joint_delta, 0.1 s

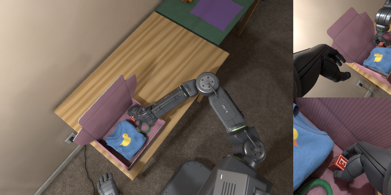R joints 101 29 -116 99 57 -58 84, 582 -85 25, 0 0 -100, 100 2 0, 30, tips 13 18 104, 17 60 105, 4 61 105, -11 54 102, -23 56 92. L joints 137 87 -113 143 73 -52 43, 424 210 241, 38 -18 -91, -82 38 -42, 27, tips 13 -20 105, 18 -59 105, 3 -59 105, -11 -60 102, -23 -60 92. Torso joints 563. Base. Camera 275 125 1116, 27 -29 -92, -78 -62 -4

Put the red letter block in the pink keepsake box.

R499501500500499501500486t499500500i500499500m500499500l500500500 Li500500500m500500500r500500500l500501500 B500500500
